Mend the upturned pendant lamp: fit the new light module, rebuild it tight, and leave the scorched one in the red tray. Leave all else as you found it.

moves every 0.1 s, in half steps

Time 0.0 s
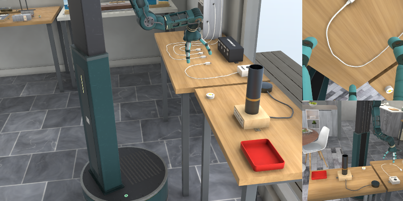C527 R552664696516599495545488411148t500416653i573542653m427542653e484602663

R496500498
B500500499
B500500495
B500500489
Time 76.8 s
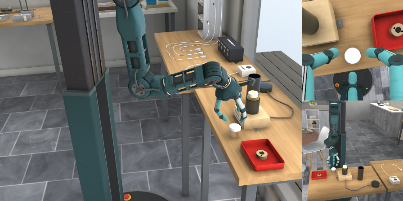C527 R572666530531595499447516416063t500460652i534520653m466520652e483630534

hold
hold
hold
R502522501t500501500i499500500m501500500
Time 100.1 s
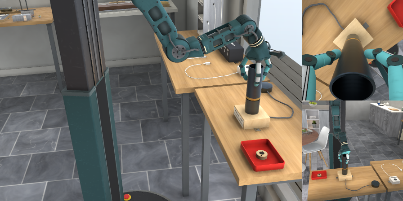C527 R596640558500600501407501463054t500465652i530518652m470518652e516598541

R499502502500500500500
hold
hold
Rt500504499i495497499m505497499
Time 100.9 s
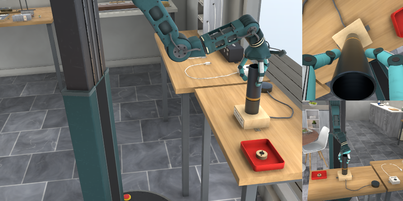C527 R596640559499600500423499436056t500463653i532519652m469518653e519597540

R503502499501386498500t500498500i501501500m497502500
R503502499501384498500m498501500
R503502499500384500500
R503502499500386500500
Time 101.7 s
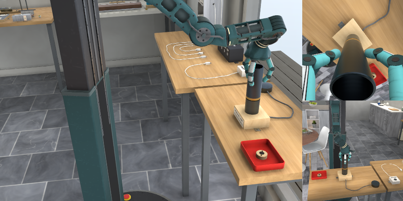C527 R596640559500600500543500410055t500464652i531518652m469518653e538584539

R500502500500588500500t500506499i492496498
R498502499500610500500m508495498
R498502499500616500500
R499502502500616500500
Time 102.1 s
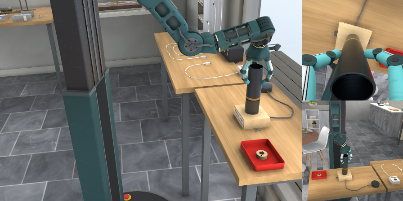C527 R596640558500600500474500404053t500465652i530518652m470518652e527593538

R497502501500616500500
R497502501500614500500
R499502502499606497500t500504499i495497498m505497498
R499502502499568497500t500501500i498499500m502499500
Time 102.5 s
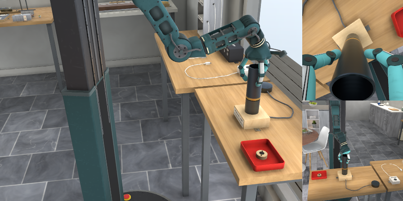C527 R596640558500600501412500452054t500465652i531518652m469518652e517598541

R499502502498518499500t500499500i501500500m499500500
R499502502497458501500t500499500m499501500
R500504500500412500500t500498500i501501500m498501500
R501504498500390500500i501501500m498501500
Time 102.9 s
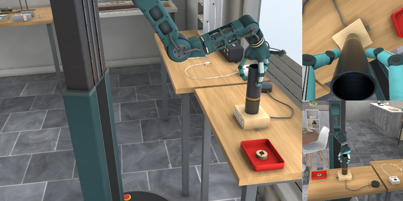C527 R596640559500600500423500436057t500463652i533519653m468518653e518597540

R501502498500386500500m498501500
R503500499500386500500
R503502499500386500500
R502502501500386500500t500499500
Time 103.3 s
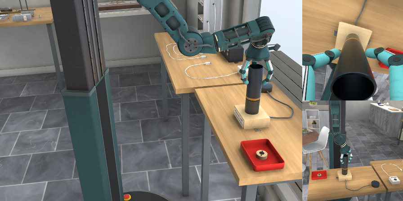C527 R596641558500600499495499400060t500462652i533519653m467519653e529591538

R502502501502392501500t500502500i497499500m503498500
R502500501502432501500t500502500m502499500
R502500501500482500500t500505499i493496498m507496498
R500502500500542500500t500503500i497498500m501500500
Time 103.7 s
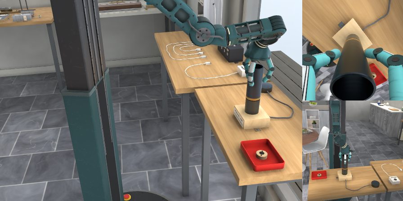C527 R596640559500600500543500410055t500464652i531518652m468518652e538584539

R500504500500588500500t500503499i496498499m504497499
R498502499500610500500t500505499i493496498m509495498
R498502499500616500500
R497504501500616500500
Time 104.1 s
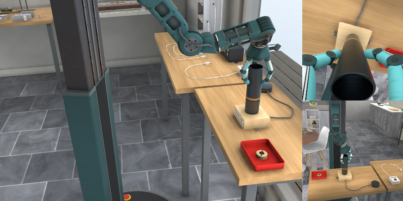C527 R596640558500600500473500404053t500465652i530517652m470518652e527593538

R497504501501614498500m507496498
R497502501499614497500
R499502502500608500500t500504499i495497499m505497499
R499502502500568500500t500502500i498499500m502499500
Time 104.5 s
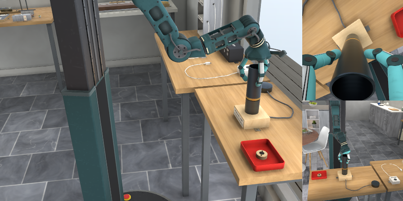C527 R596640558499600501412500453054t500465652i530517652m469518652e517598541

R499502502499518497500t500499500i501500500m499500500
R499504502498458499500i501501500m499501500
R499504502497412501500t500498500i502501500m498501500
R501502498500390500500t500498500
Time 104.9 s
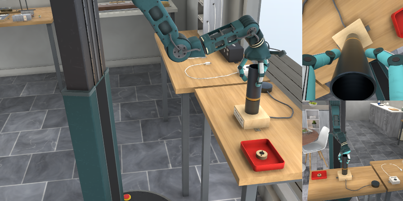C527 R596641559500600500423500436058t500463652i533519653m468518653e519597540

R501502498500386500500m498501500
R503502499500386500500
R502502501500386500500
R502502501502386501500
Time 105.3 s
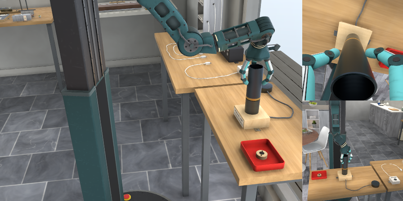C527 R596641559500600499495499400060t500462652i533519653m467519653e529591538

R503500499502394501500t500503500i497498500m503498500
R503500499502432501500t500502499i497499499m503498499
R502502501500482500500t500505499i493496498m507496498
R500504500500542500500t500506499i492495498m509495498
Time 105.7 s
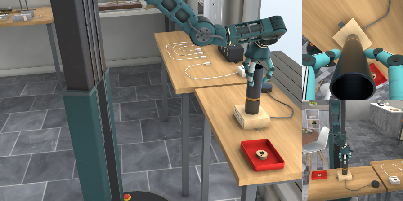C527 R596641559500600500543500410055t500464652i531518652m469518652e538583539

R500502500500588500500t500506499
R498502499500610500500m508495498
R497502501500614500500
R497502501500616500500
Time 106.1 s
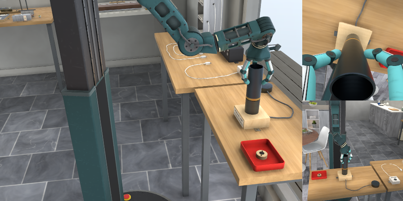C527 R596641558500600500474500404053t500465652i530517652m469518652e527593538

R497504501501616498500
R497504501499614497500
R499502502498606499500t500504499i495497498m505497498
R499502502500568500500t500501500i498499500m502499500
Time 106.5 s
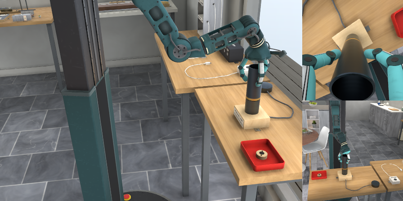C527 R596641558500600500417500445053t500465652i530517652m470518652e517598541

R499502502501518498500t500499500i501500500m499500500
R499502502498458499500i501501500m499501500
R498504499497412501500t500498500i501501500m498501500
R501502498498390499500t500498500i501501500m498501500
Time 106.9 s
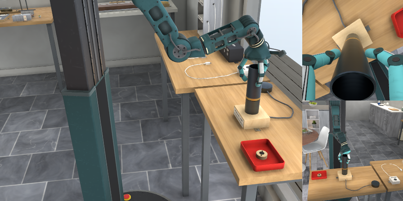C527 R596641559500600500423500436057t500463652i532519653m468518652e518597540

R502502501500386500500m498501500
R502502501500386500500
R503502499502386501500
R503502499502384501500
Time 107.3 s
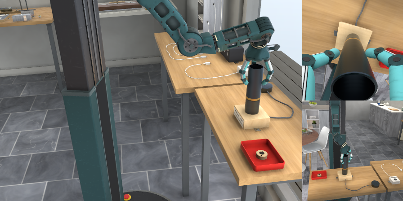C527 R596641559500600500495500400060t500462652i533519653m467519652e529591538

R503500499500394500500t500503500i497499500m502499500
R502502501500434500500t500505500i496498500m504498500
R502502501500482500500t500501500i499499500m501499500
R500502500500542500500t500503499i495497499m505497499
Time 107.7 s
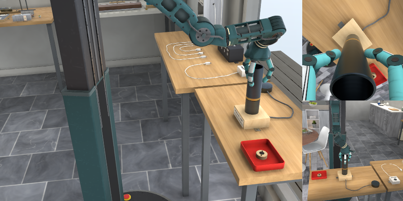C527 R596641559500600500543500410056t500464653i531518653m468518653e538584539

R498502499500588500500t500506498i492495497m509495497
R498504499500610500500
R498502499500614500500i492495498
R497502501501616498500m507496498
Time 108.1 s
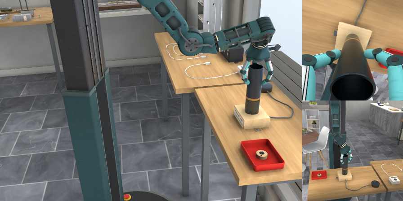C527 R596641558500600500474499403053t500465652i530517652m469518652e527593538

R499502502501616498500
R499502502500616500500
R499502502501608498500
R499502502501570498500
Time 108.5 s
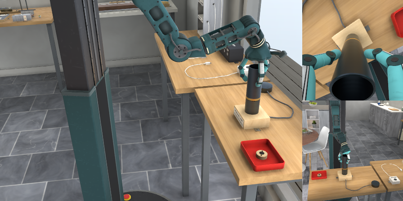C527 R596641558500600500412500453053t500465652i530517652m469518652e517598541

hold
hold
R499502502498500499500
hold
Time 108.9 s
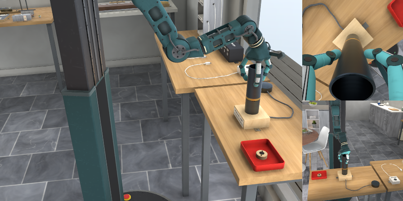C527 R596641558500600500407500463053t500465652i530517652m469518652e516598541

hold
Rt500504499i494496498m505497499
R499502502500492500500t500501500i498499500m502499500
R499502502500454500500t500499500i501500500m499500500
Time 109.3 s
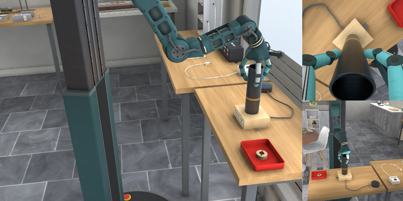C527 R596641558500600500408500461054t500465652i531518652m469518652e516599541

R499502502500412500500t500499500i501501500m499501500
R500502500500390500500t500498500i501501500m498501500
R503502499500386500500
R503502499500384500500
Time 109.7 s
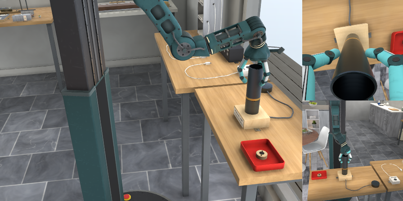C527 R596641559500600499455500411058t500462652i533519653m468519652e523595538

R503502499502384501500
R502502501502386501500i501500500
R502500501500394500500t500502500i499500499m502499500
R502500501500432500500t500501500i497498499
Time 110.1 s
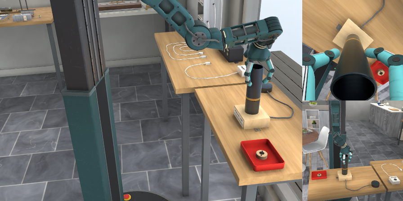C527 R596641559501600500534500406059t500462652i533519653m468519652e536585538

R502502501500482500500t500505499i493496498m506496499
R500504500500542500500t500505499i492495498m508496498
R500502500500590500500t500505499i492495498m508495498
R498502499500612500500
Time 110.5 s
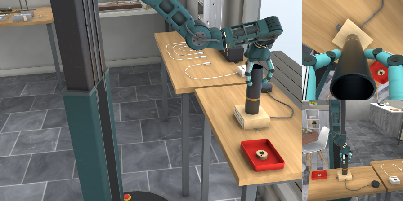C527 R597641559500600500515500401054t500465652i530517652m469518652e533588538

R498502499500616500500
R497502501500614500500t500505499
R497502501501614498500
R497502501501614498500
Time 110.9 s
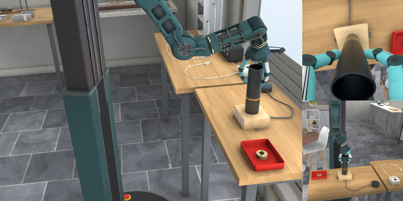C527 R596641558499600500446500416054t500465652i530517652m469518652e521596539

R499502502501608498500t500503499i494497499m505497499
R499502502501568498500t500501500i498499500m502499500
R499502502498518499500t500499500i501500500m499500500
R499504502497458501500t500499500i501501500m499501500
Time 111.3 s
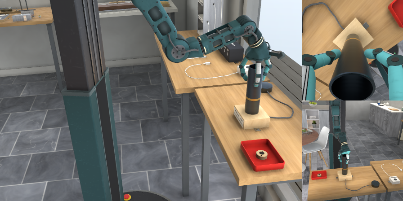C527 R596641558500600501408501461055t500464652i531518652m469518653e516598541

R500504500497414501500t500498500i502501500m498501500
R501502498500390500500m498501500
R503502499501386498500
R503502499501384498500
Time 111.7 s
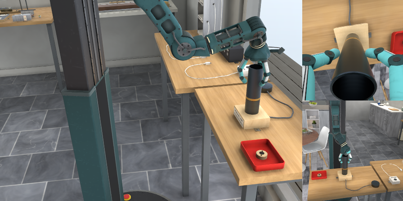C527 R596641559500600500455500411059t500462652i533519652m467519653e523595538

R503502499500386500500
R502500501500386500500
R502500501502394501500t500503500i498499500m503499500
R502502501502432501500t500502500
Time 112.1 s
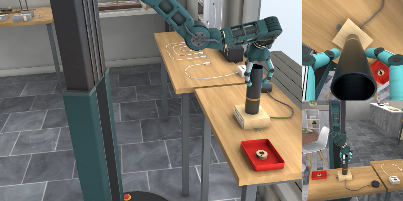C527 R596641559501600500534500406059t500463652i533519652m467519653e536585538

R502502501500482500500t500505499i493496498m507496498
R500502500500542500500t500503500i497498500m501500500
R500502500499588502500t500503499i497498499m505497499
R498502499500610500500t500505499i493496499m509495498
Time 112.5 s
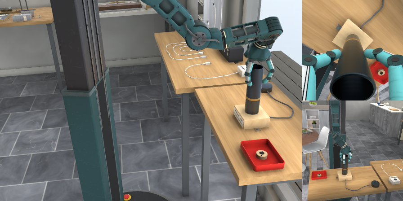C527 R596641559500600500515500401055t500465652i531518652m468518653e533588538

R498502499500614500500i493496498
R500502500500616500500
R499504502500616500500m507496498
R499502502499614497500
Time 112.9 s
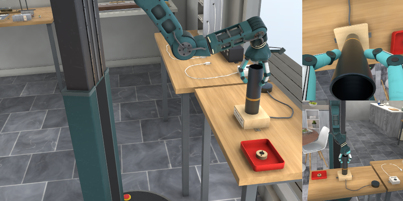C527 R596641558499600500437500422053t500465652i530518652m469518653e521596539

R499502502501606498500t500504499i495497499m505497499
R499502502501568498500t500501500i498499500m502499500
R499502502500518500500t500499500i501500500m499500500
R499502502497458501500t500499500m499501500
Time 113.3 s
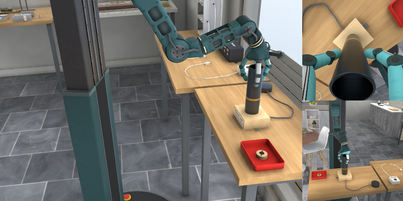C527 R596641559500600501408501461055t500464653i531518653m469518653e516599541

R500504500497412501500t500498500i501501500m498501500
R501504498500390500500t500498500i501501500m497501500
R501502498502386501500
R503500499500386500500
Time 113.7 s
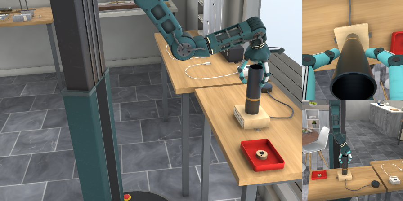C527 R596641558500600500455500411060t500462653i533519653m467519653e523595538

R502502501500386500500
R502502501500386500500
R502502501502394501500t500503500i497498500m503498500
R502500501502432501500t500502499i498499499m503498499
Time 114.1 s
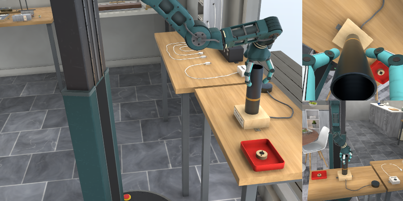C527 R596641559500600500534500406060t500462653i533519653m467519653e536585538

R500502500500480500500t500506499i493496498m507496498
R500504500500542500500t500506499i492495498m508495498
R500502500500588500500m508495498
R498502499500610500500
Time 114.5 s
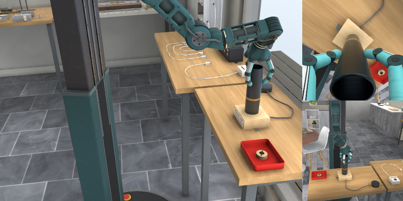C527 R596641559500600500515500401054t500465652i531518652m469518652e533588538

R498502499500616500500i493496498
R500502500500616500500t500505498
R499502502501616498500
R497502501499614497500
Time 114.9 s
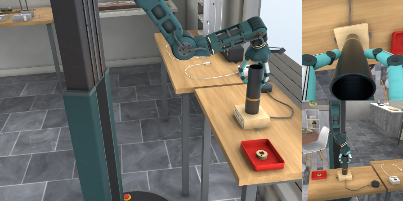C527 R596641558499600500437500422053t500465652i531518652m470518652e521596539

R499502502501608498500t500504499i495497498m505497498
R499502502501568498500t500502500i498499500m502499500
R499502502498522499500t500499500i501500500m499500500
R500502500498472499500i501501500m498501500
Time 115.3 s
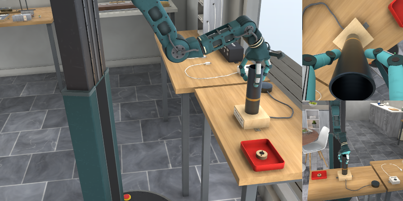C527 R596641559500600501408501462055t500464652i531518652m469518652e516599541

R500502500498438499500t500498500i501501500m498501500
R501502498500418500500i501501500m498501500
R503502499500412500500
R503502499500414500500
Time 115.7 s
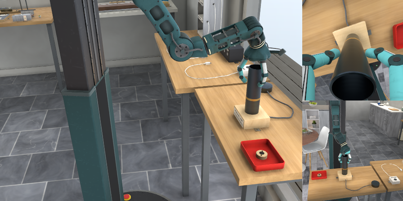C527 R596641559500600500439500421059t500462652i533519652m467519652e521596539

R502502501500422500500t500502500i498499500m502499500
R500502500500452500500t500504500i496498500m504498500
R500502500500488500500
R500502500500530500500t500501499i497498499m503498499
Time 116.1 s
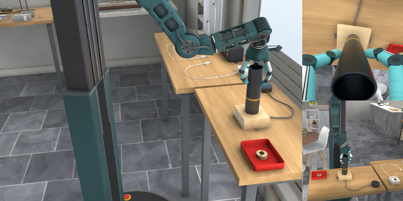C527 R596641559500600500471500404055t500465652i532518652m469518653e525593538

R500502500500562500500t500504499i493496498m507496498
R500502500500582500500
R500502500500590500500t500506499i492496498m508496498
R500502500500588500500
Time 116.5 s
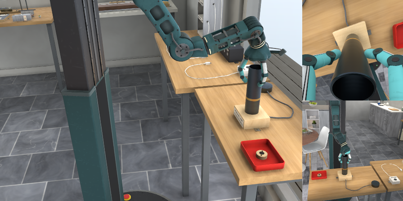C527 R596641559500600500426500432054t500465652i531518652m470517652e519597540

R500502500501576498500
R500502500501548498500
hold
hold
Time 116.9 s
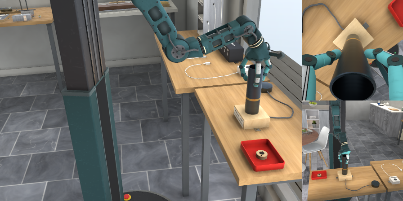C527 R596641559501600501407501464053t500465652i531518652m470517652e516599541

hold
Rt500503499i496498499m504498499
R500502500500494500500t500499500i500500501m501500500
R500502500499464502500i501500500m499500500
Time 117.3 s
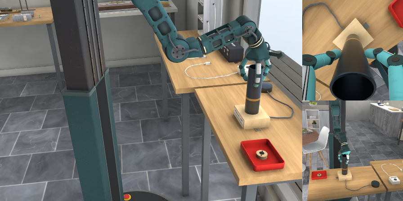C527 R596641559501600500408501462054t500465652i531518652m469518652e516599541

R500502500499430502500t500498500i501501500m499501500
R500502500500406500500t500498500i502501500m498501500
R500504500500398500500i501501500m498501500
R503502499500400500500
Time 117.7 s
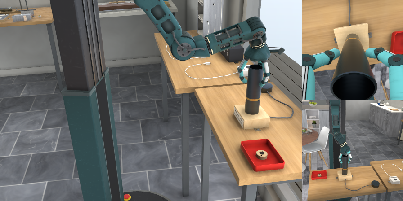C527 R596641559500600499453500411059t500462652i533519653m468519653e522596539

R503502499502412501500t500502500i497498500m503498500
R502502501503446499500t500505500i495497500m504497500
R500502500
R501502498500498500500t500505500i500500499m500500499
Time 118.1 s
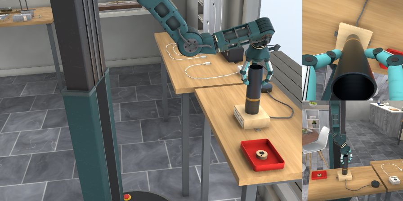C527 R596641559501600501484501401055t500465653i532518653m469518653e528592538

R500502500499508502500t500509497i487492495m513492495
R500502500499538502500t500519493i474485489m525485489
R501502498500568500500t500526488i465480481m534480481
R501502498501574498500m533481482
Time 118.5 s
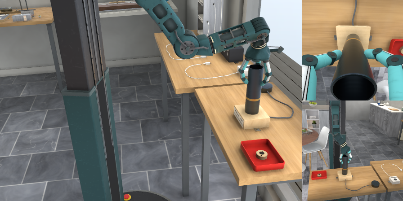C527 R596641559500600501454500411051t500468652i530517652m471517652e524594538

R498500499501566498500i466481482
R498500499500560500500
R500500500500558500500
R498500499500558500500
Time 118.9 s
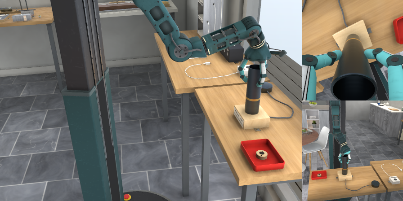C527 R597641559500600500421500439051t500468652i530517652m471517652e518597540

R498500499500556500500
R498500499500544500500
R499500497500530500500
R498500499500518500500
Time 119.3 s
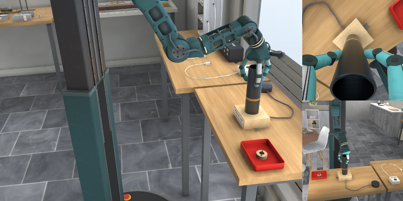C527 R597641558500600501408500460051t500467652i530517652m470517652e516598541

hold
hold
hold
Rt500514496i482490494m517490494
Rt500501500i499500500m500500501
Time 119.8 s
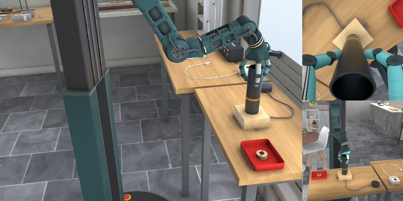C527 R596641559500600500408500461052t500466652i530517652m471517652e516599541

Rt500499500i501500500m499500500
Rt500499500i501501500m499501500
Rt500499499i501501499m499501499
Rt500498500i502501500m498501500
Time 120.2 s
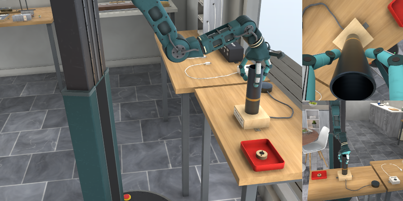C527 R596641559500600500407500463057t500464652i532519652m468518652e516599541

R500498500t500491500i507504500m493504500
R500490500t500496500i503502500m497502500
R500470500t500493500i506503500m493504500
R500446500t500492500i507504500m492504500
